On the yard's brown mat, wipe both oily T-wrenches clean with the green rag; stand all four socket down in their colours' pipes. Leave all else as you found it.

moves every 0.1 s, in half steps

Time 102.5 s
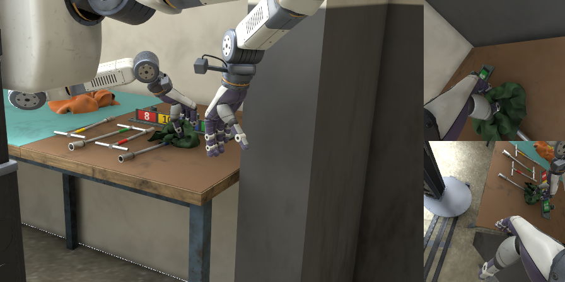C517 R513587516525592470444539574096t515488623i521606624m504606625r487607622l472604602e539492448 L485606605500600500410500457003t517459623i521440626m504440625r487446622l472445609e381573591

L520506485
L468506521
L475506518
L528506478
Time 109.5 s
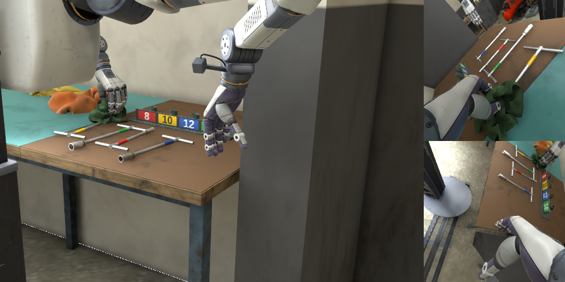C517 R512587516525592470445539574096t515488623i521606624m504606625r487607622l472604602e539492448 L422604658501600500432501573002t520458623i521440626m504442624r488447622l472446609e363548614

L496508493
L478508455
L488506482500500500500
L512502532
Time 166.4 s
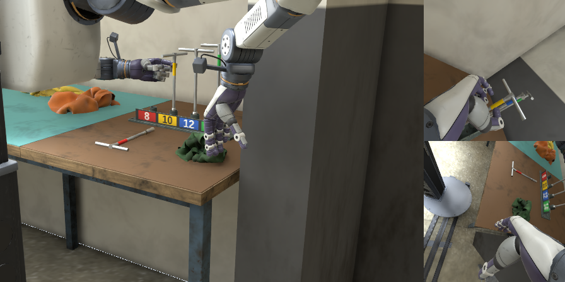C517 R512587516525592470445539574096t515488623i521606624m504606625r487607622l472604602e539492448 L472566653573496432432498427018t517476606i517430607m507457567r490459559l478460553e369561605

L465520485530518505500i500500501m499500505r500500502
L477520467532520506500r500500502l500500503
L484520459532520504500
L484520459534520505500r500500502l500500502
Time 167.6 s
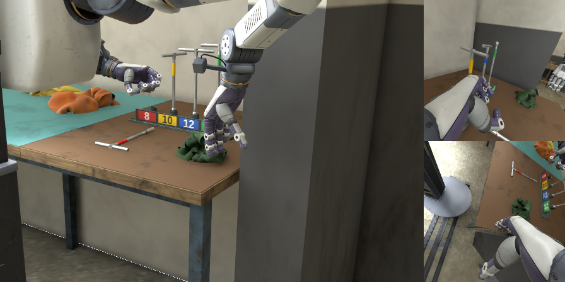C517 R512587516525592470445539574096t515488623i521606624m504606625r487607622l472604602e539492448 L456582629536559428407527475020t517478607i517429608m506457574r490460565l479461559e356560605

L484522457532520504500
L483520454532520506500
L483520454532520506500
L482520456532520504500
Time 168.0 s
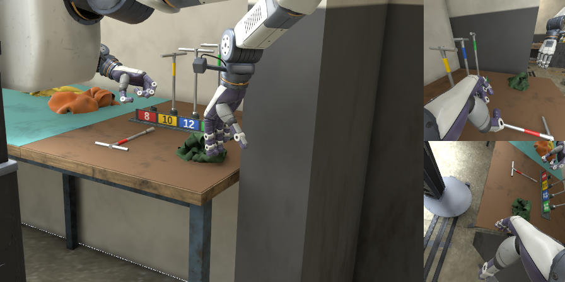C517 R512587516525592470445539574096t515488623i521606624m504606625r487607622l472604602e539492448 L452587620524576440404527496020t517478607i517429608m506457575r490460566l479461559e351559604

L485522455532520504500
L485522455532520504500
L483522454532520506500
L483522454532520506500
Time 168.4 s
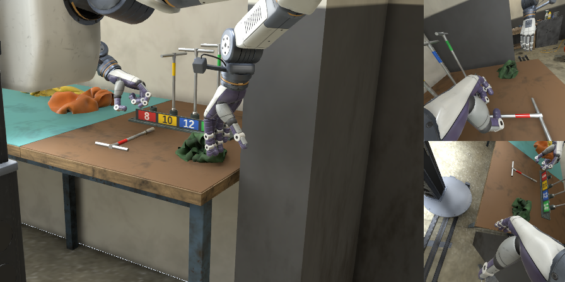C517 R512587516525592470445539574096t515488623i521606624m504606625r487607622l472604602e539492448 L448593611513589457404522516020t517478607i517429608m506457575r490460566l479461559e346559604

L483526454532520504500e479490501
L484528457532520504500
L486530459532520504500
L487534462530518505500
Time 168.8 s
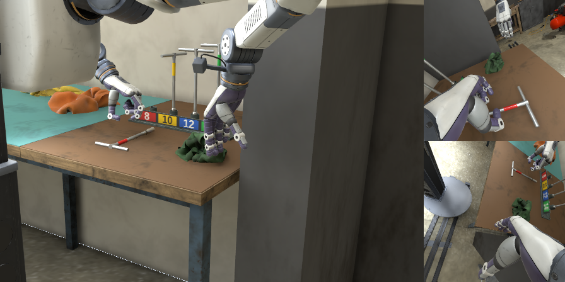C517 R512587516525592470445539574096t515488623i521606624m504606625r487607622l472604602e539492448 L444599602505598479407512535020t517478607i517429608m506457575r490460566l479461559e342557603

L489532468528516505500
L492528475524514504500
L493522480518512503500
L494518484512508501500
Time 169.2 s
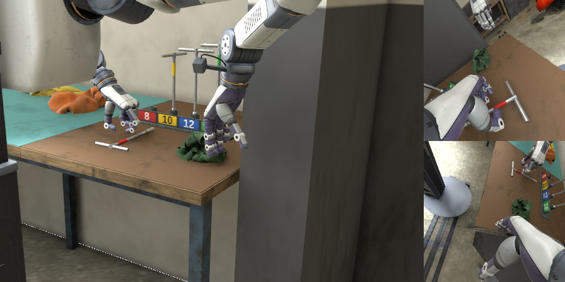C517 R512587516525592470445539574096t515488623i521606624m504606625r487607622l472604602e539492448 L442605597501600496411502546020t517478607i517429608m506457575r490460566l479461559e341558603

L498510493508504500500
L499504498
hold
L500500500
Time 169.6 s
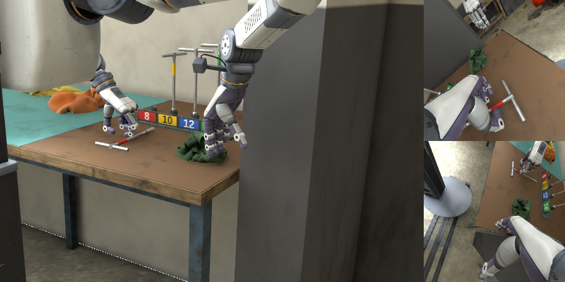C517 R512587516525592470445539574096t515488623i521606624m504606625r487607622l472604602e539492448 L441607596500600500412500548020t517478607i517429608m506457575r490460566l479461559e341558602

L500502500t501495500i500505500
L500510500
L500520500i501505500
L500526500500500502500t500498500i501505500
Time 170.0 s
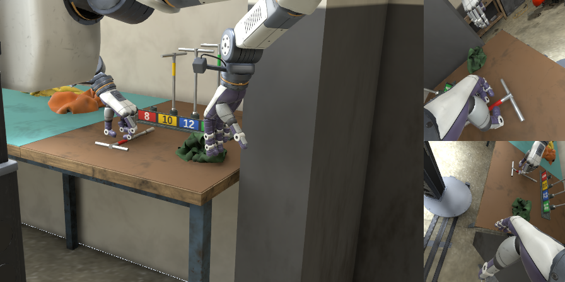C517 R512587516525592470445539574096t515488623i521606624m504606625r487607622l472604602e539492448 L441609596500600500412501548013t517474607i517433608m506457575r490460566l479461559e341559602

L500528500i501505500
L500522500t500498500i500505500
L500516500t500497500i500505500
Lt500496500i500506500
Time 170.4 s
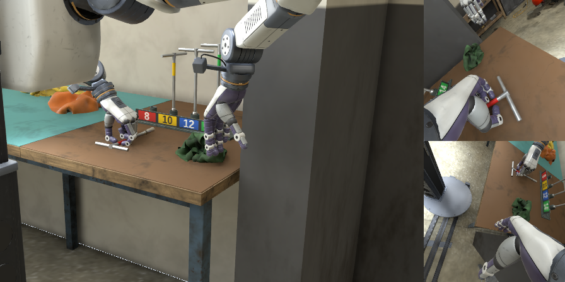C517 R512587516525592470445539574096t515488623i521606624m504606625r487607622l472604602e539492448 L442614596500600499412500548007t517470607i518440608m506457574r490460566l479461559e341560601

L500504500t500496500i500505500
Lt500496500i500505500
Lt500497500i500505500
Lt500497500i500505500
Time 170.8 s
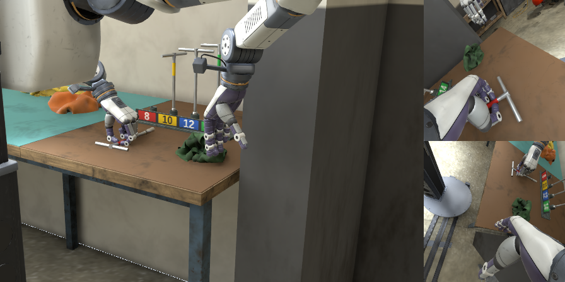C517 R512587516525592470445539574096t515488623i521606624m504606625r487607622l472604602e539492448 L442614596500600499412500548000t517466607i519445608m506457574r490460566l479461559e341561601

Lt500500499i500501500
Lt501494496i501506496m500499498r500500499l500500499
Lt502487492i503513491m500500497r500500497l500500497
Lt503482489i504517488m500500497l501500497
Lm500500497r500500497
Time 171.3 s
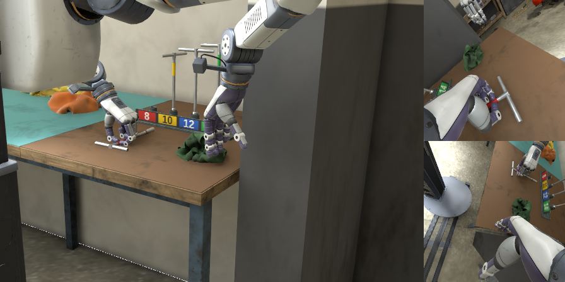C517 R512587516525592470445539574096t515488623i521606624m504606625r487607622l472604602e539492448 L442614596500600499412500548000t518464605i519446607m506457572r490460563l479461557e341561601

L498500501t502483491i504517489m500500497r500500497l501499498
L500492502495500503500m500500497l500499498
L500482502490500506500t502484491m500500497r500500497l500500498
L503468503483500508500m500500497l500500498
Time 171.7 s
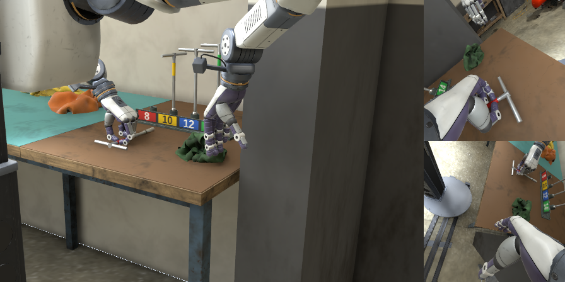C517 R512587516525592470445539574096t515488623i521606624m504606625r487607622l472604602e539492448 L441612596497600496412500548000t518464605i519446608m506457568r490460560l479460554e342560601

L505460503477500509500i504517487m500500497r500499497l500499498
L505456503470498503500
L503456505466496497500m500499497l500499498
L500460506463492493500r499499499
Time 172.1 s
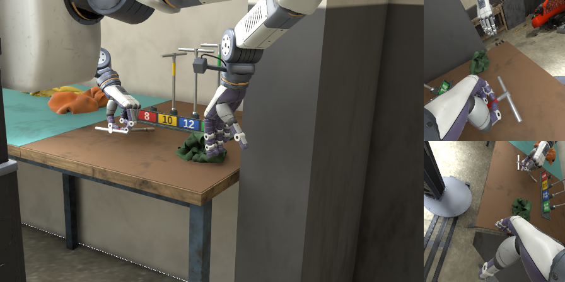C517 R512587516525592470445539574096t515488623i521606624m504606625r487607622l472604602e539492448 L442605596495598478412506546000t518464605i519446608m506456565r491459557l479459552e345559604

L500462506463492493500
L500464506463492493500
L504464509465490491500m500499500r500499499l500499500
L504466509465488493500
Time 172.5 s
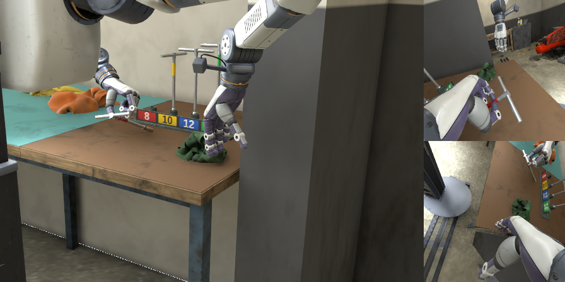C517 R512587516525592470445539574096t515488623i521606624m504606625r487607622l472604602e539492448 L442596596503588452410523537000t518464605i519446608m506456563r490458557l478459551e345560602

L504466509465486493500
L504468509464486495500
L503470511466486495500
L503470511466484495500
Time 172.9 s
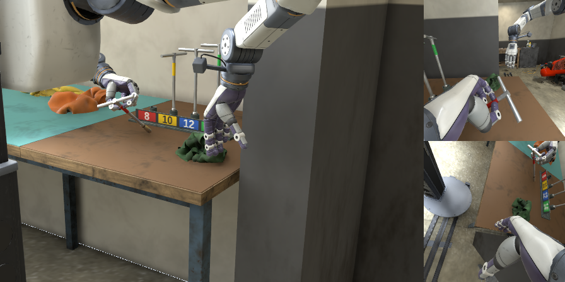C517 R512587516525592470445539574096t515488623i521606624m504606625r487607622l472604602e539492448 L444588598514570430408536518000t518464605i519446608m506455563r490457556l478458551e345562600

L505472512466482495500
L505474512468482498500
L505476512468480498500
L505476512468478498500e485508486
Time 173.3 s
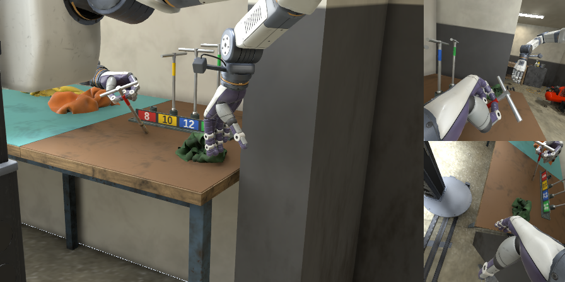C517 R512587516525592470445539574096t515488623i521606624m504606625r487607622l472604602e539492448 L445581600526550417408540495000t518464605i519446608m506455563r490457556l478458551e343565597

L505478512469480500500
L505478514469478500500
L505480514469478500500
L505484512470476503500
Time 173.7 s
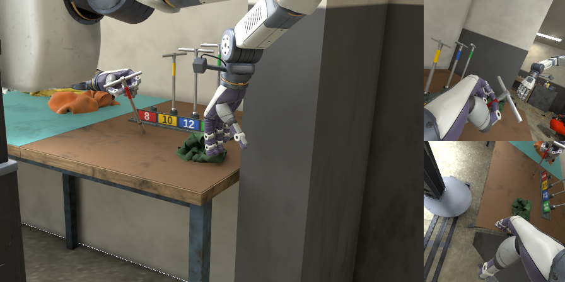C517 R512587516525592470445539574096t515488623i521606624m504606625r487607622l472604602e539492448 L447576603540530413411535471000t518464605i519446608m506455563r490457556l478458551e340567593

L507484512472476505500
L507486514472476505500
L507488514472476505500
L505492514473474508500
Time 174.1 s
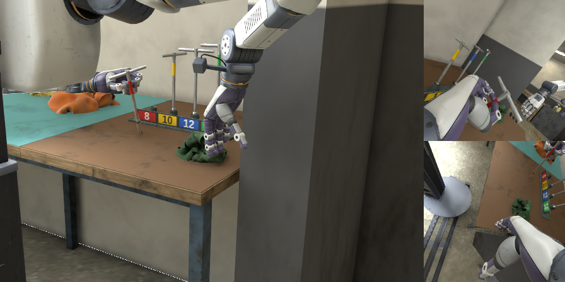C517 R512587516525592470445539574096t515488623i521606624m504606625r487607622l472604602e539492448 L449572606554513417417523449000t518464605i519446608m506455563r490457556l478458551e336569589

L507492514473474508500
L507494514475474510500e473492491
L506494516475476510500t502484492i504518486e473486499
L510482535480480507500
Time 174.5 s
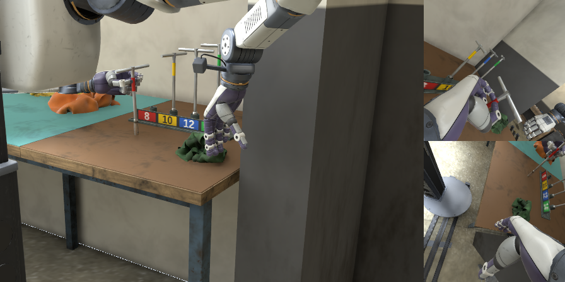C517 R512587516525592470445539574096t515488623i521606624m504606625r487607622l472604602e539492448 L451570610569502428428506431000t518464605i519446608m506455563r490457556l478458551e330567587

L512468557486486505500
L515454580493492502500
L516450591496496499500
L519454596
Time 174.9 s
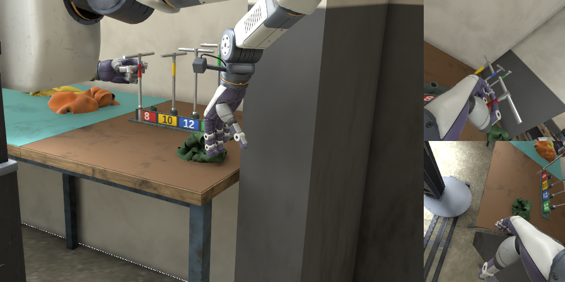C517 R512587516525592470445539573096t515488623i521606624m504606625r487607622l472604602e539492448 L454562626574498432432500426000t517464605i519446608m506455563r490457556l478458551e334563595

L518462600499500498500e556478547
L517478601499500498500e567480546
L518494600e573482539
L517504587499500498500e572482533
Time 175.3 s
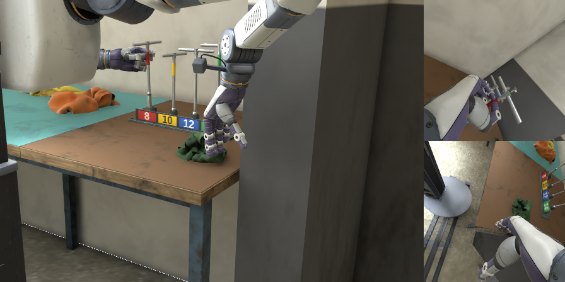C517 R512587516525592470445539573096t515488623i521606624m504606625r487607622l472604602e539492448 L458557645573496432432500426000t517464605i519446608m506455563r490457556l478458551e349559604

L513504569
L509502548
L505498530
L501500513
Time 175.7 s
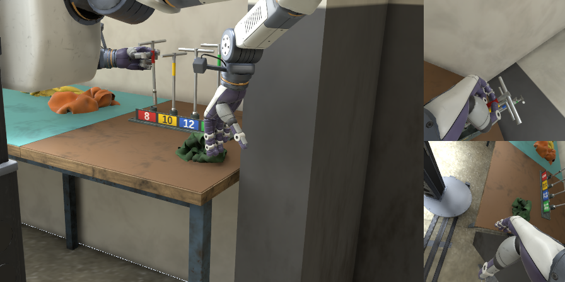C517 R512587516525592470445539573096t515488623i521606624m504606625r487607622l472604602e539492448 L460557659573495432432500427000t517464605i519446608m506455563r490457556l478458551e359556609

hold
L500500500
hold
hold
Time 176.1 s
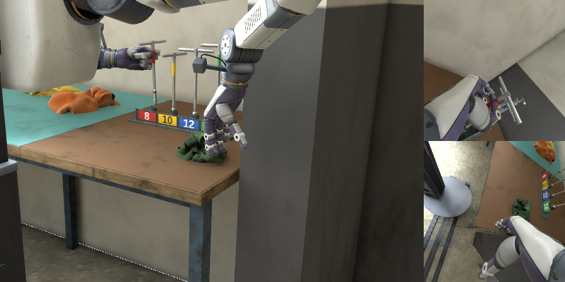C517 R512587516525592470445539574096t515488623i521606624m504606625r487607622l472604602e539492448 L460558660573495432432500426000t517464605i519446608m506455563r490457556l478458551e360556609

L500500498500500502500
L499502498497500503500
L499504498497500503500
L499504498497500503500
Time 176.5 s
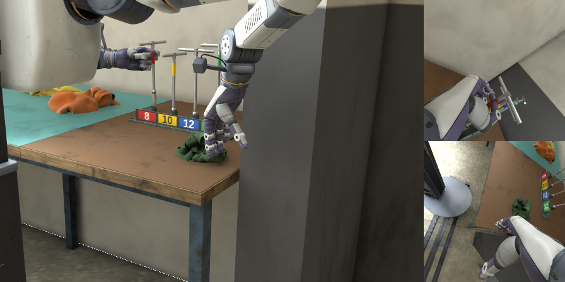C517 R512587516525592470445539574096t515488623i521606624m504606625r487607622l472604602e539492448 L460558659574495432432498426000t517464605i519446608m506455563r490457556l478458551e359556609

hold
hold
Lt503485493i504518485
L499500498
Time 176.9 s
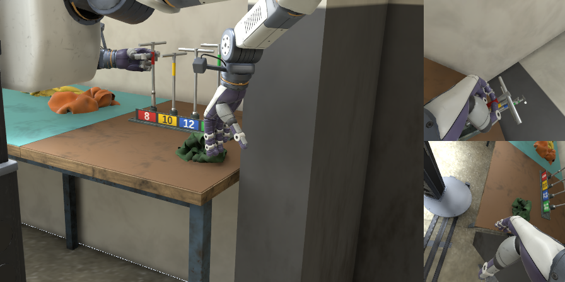C517 R512587516525592470445539574096t515488623i521606624m504606625r487607622l472604602e539492448 L460558659574495432432497427000t517464605i519446608m506455563r490457556l478458551e359555609

L497502495
L497504497
L498508500
L498512500
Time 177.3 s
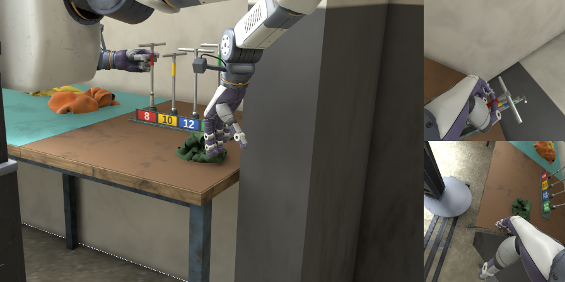C517 R512587516525592470445539574096t515488623i521606624m504606625r487607622l472604602e539492448 L459560659574495432432497426000t518464606i519446608m506455563r490457556l478458551e358556608

L500512498
L500514500500500502500
L500498500500500500500
hold
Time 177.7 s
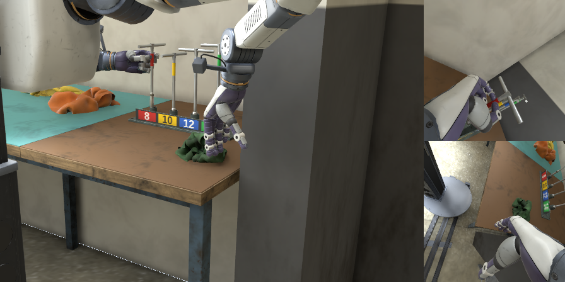C517 R512587516525592470445539574096t515488623i521606624m504606625r487607622l472604602e539492448 L459560658574495432432497426000t518464606i519447608m506455563r490457556l478458551e359556608

hold
hold
hold
hold
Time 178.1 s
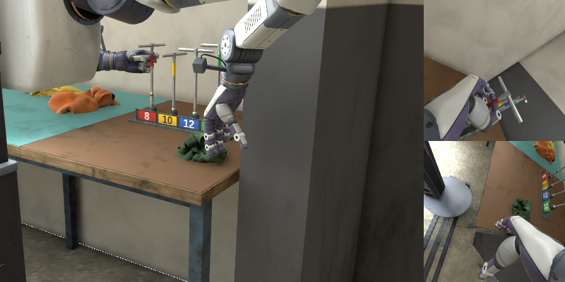C517 R512587516525592470445539574096t515488623i521606624m504606625r487607622l472604602e539492448 L459560658574495432432497426000t518464606i519447608m506455563r490457556l478458551e358556608

L500494500500500502500
L498488500
hold
hold
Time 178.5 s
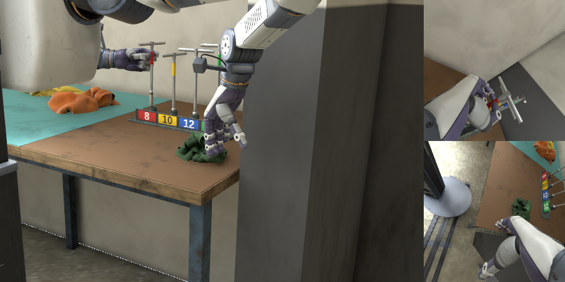C517 R512587516525592470445539574096t515488623i521606624m504606625r487607622l472604602e539492448 L459558658574495432432496426000t518464606i519447608m506455563r490457556l478458551e357556608

L500498500
hold
hold
L502500500500500498500
L505500503
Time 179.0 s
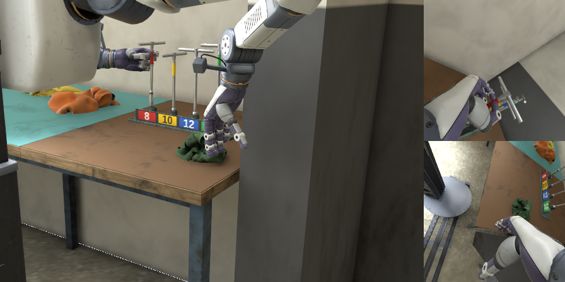C517 R512587516525592470445539573096t515488623i521606624m504606625r487607622l472604602e539492448 L459558658574495432432497426000t518464606i519447608m506455563r490457556l478458551e358556608

L507500504
L507500504500500498500i504518484
hold
hold
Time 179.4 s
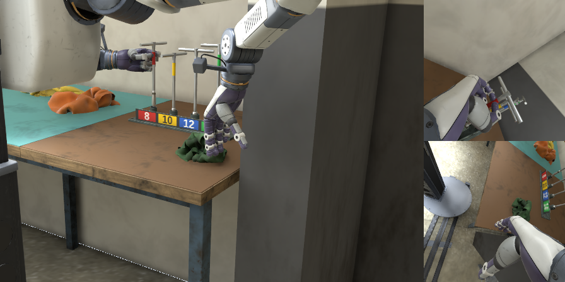C517 R512587516525592470445539573096t515488623i521606624m504606625r487607622l472604602e539492448 L461559659574494433432498426000t518464606i519447608m506455563r490457556l478458551e360556608

hold
hold
L500500500
L500504500
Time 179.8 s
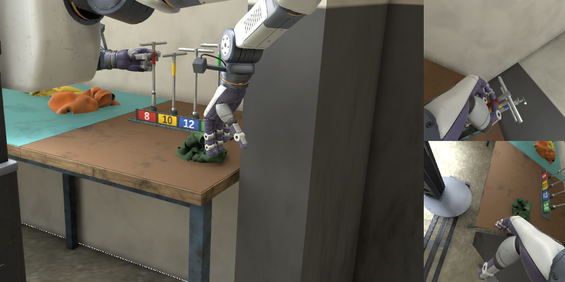C517 R512587516525592470445539574096t515488623i521606624m504606625r487607622l472604602e539492448 L461559659574494433432498426000t518464606i519447608m506455563r490457556l478458551e360556609

L500508500
L498510500
L498510500
L500512500
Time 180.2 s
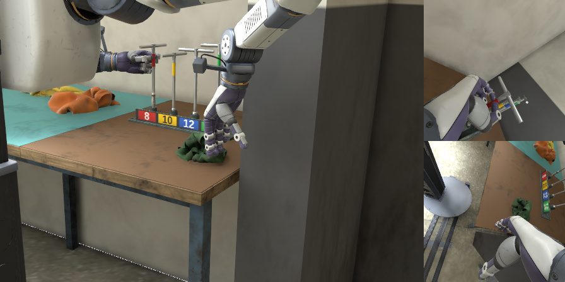C517 R512587516525592470445539574096t515488623i521606624m504606625r487607622l472604602e539492448 L460561659574494432432498426000t518464606i519447608m506455563r490457556l478458551e361557608

L500512500
L500510500
L500510498
L500510498
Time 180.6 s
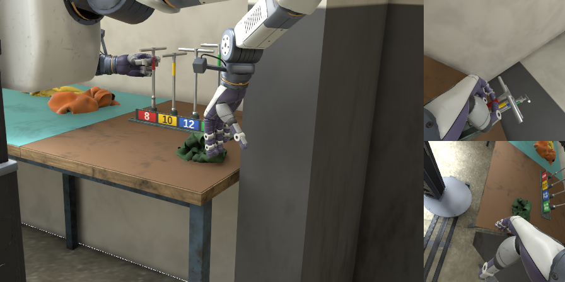C517 R512587516525592470445539574096t515488623i521606624m504606625r487607622l472604602e539492448 L460563660574494433432498426000t518464606i519447608m506455563r490457556l478458551e362557608

L500510500
L500510500
L500510500
L498512500
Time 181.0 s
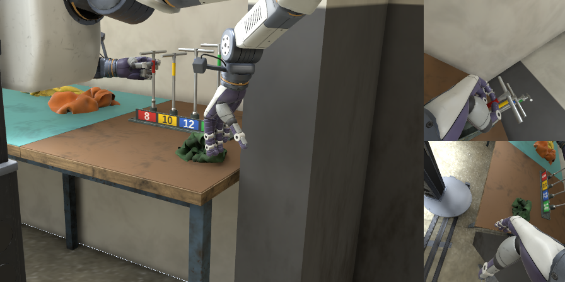C517 R512587516525592470445539574096t515488623i521606624m504606625r487607622l472604602e539492448 L460566659574494432432498426000t518464606i519447608m506455563r490457556l478458551e363558607

L498510500
L500510500
L500510500
L500510500
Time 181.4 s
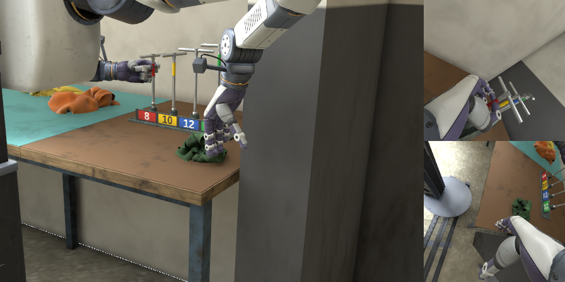C517 R512587516525592470445539574096t515488623i521606624m504606625r487607622l472604602e539492448 L460568659574494433432498426000t518464606i519447608m506455563r490457556l478458551e364559607

L500510498t502485494i504518483
L500510498
L500510500
hold
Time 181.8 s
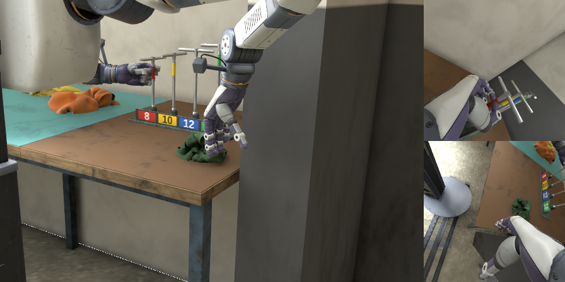C517 R512587516525592470445539574096t515488623i521606624m504606625r487607622l472604602e539492448 L460570659574494433432498426000t518464606i519447607m506455563r490457556l478458551e365559607

hold
Lt502485494i504517486
L498504501t501493497i502509493
L497504503t500501500i501500500
L497504503t500503500i500498500
